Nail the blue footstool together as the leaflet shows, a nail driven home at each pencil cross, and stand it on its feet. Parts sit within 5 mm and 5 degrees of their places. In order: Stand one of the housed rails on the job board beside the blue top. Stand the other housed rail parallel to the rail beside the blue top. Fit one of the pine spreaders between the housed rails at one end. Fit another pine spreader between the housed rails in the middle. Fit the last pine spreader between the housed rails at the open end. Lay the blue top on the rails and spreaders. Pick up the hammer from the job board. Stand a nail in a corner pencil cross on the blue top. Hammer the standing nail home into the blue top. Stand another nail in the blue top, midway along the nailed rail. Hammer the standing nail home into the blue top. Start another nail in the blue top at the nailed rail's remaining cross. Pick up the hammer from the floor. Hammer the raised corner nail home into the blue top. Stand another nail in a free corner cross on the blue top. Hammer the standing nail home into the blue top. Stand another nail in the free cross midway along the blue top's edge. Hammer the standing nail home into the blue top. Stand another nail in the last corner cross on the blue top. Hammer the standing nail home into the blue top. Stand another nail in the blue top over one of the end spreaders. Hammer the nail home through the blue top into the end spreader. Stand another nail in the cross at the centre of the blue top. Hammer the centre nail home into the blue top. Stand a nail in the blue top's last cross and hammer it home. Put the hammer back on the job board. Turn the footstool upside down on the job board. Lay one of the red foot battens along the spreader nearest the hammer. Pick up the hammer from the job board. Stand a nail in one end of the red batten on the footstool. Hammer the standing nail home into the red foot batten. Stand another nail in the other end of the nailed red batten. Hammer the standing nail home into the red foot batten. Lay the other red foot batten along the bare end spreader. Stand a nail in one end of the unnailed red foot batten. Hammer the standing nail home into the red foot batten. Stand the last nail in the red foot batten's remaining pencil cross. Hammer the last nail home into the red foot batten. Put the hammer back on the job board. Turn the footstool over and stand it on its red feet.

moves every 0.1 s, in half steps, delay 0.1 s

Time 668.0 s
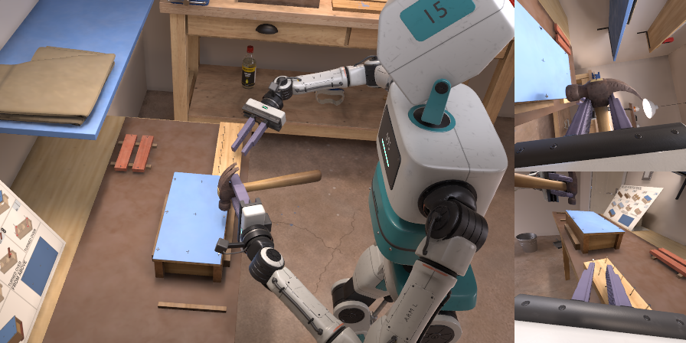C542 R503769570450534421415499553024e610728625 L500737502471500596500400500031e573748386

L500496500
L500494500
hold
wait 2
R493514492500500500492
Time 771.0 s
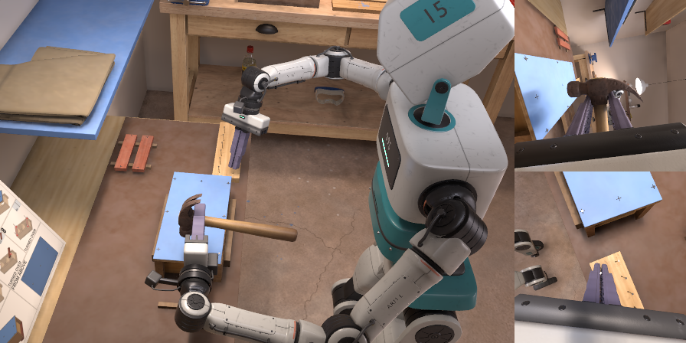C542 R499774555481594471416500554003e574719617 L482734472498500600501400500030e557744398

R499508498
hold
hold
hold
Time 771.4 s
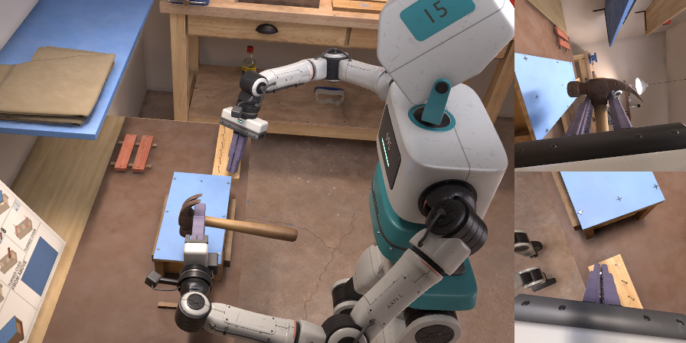C542 R499775555481594471416500554003e574720617 L482734472498500600501400500030e557744398

R501500502
R501502502
R502504499
R502504499
R500504500
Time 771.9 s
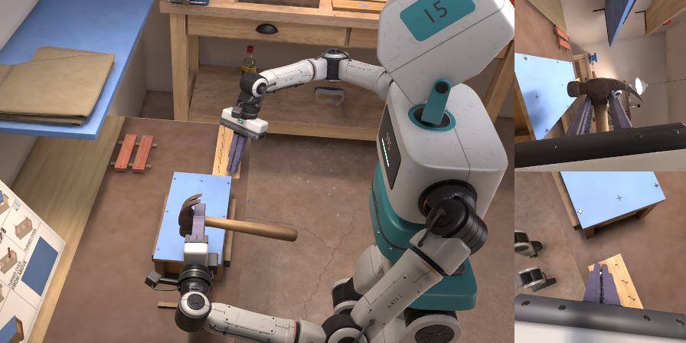C542 R499776555481594471416500554003e574720617 L482734472498500600501400500030e557744398

hold
R500504500
hold
hold
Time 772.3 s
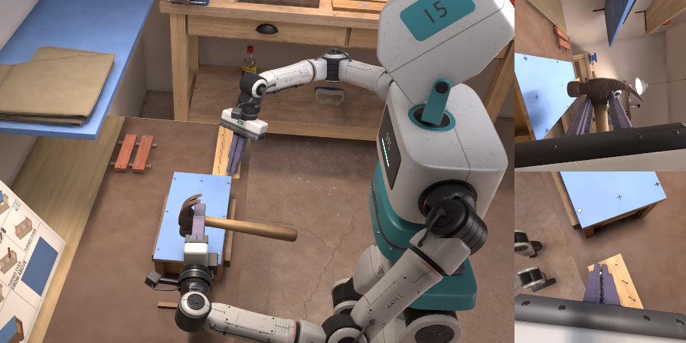C542 R499777555481594471416500554003e574720617 L482734472498500600501400500030e557744398

R502500499
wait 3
R501502502
R501504502
R500504500
R500504500
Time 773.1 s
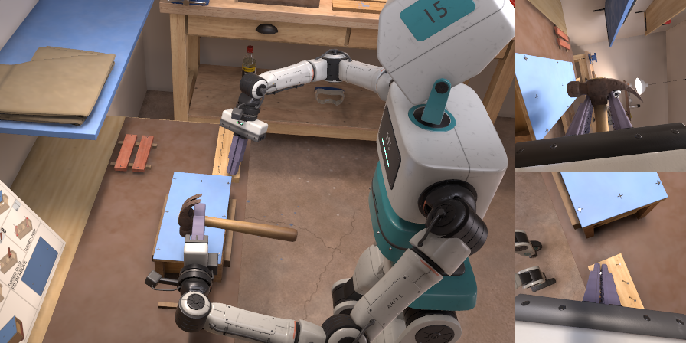C542 R499777555481594471416500554003e574720617 L482734472498500600501400500030e557744398

R502504499
hold
hold
hold
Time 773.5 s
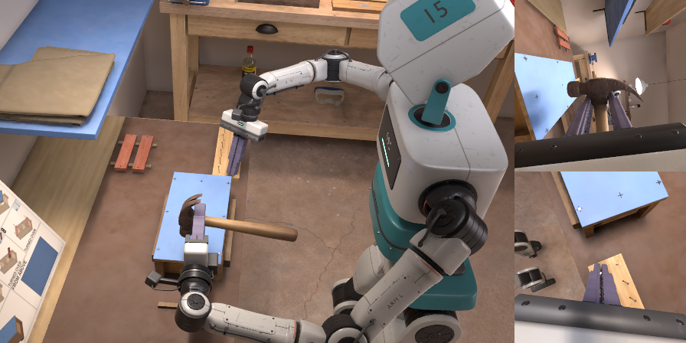C542 R499777555481594471416500554003e574721617 L482734472498500600501400500030e557744398

R500504500500500500510
R500504500500500500509
hold
hold
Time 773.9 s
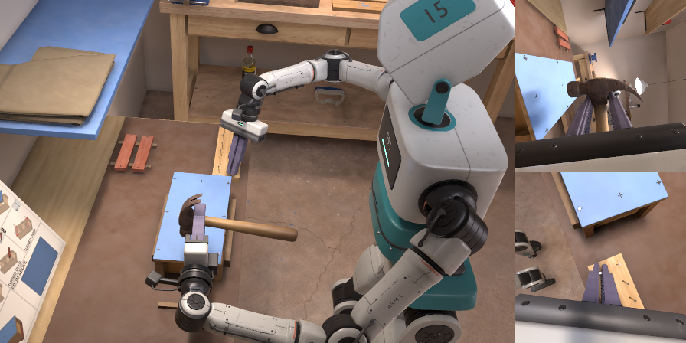C542 R499777555480594471416499554013e574721617 L482734472498500600501400500030e557744398

hold
hold
hold
hold
R508488504499500498512
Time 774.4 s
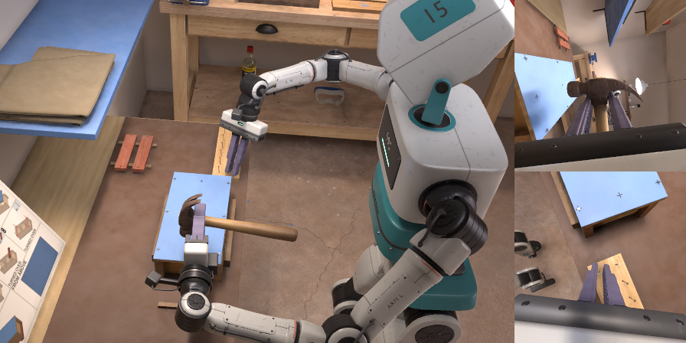C542 R499777555481594471416499554012e574721617 L482734472498500600501400500030e557744398

R512472513
R513464521497500503500
R515468522490500507500
R511482515481500512500
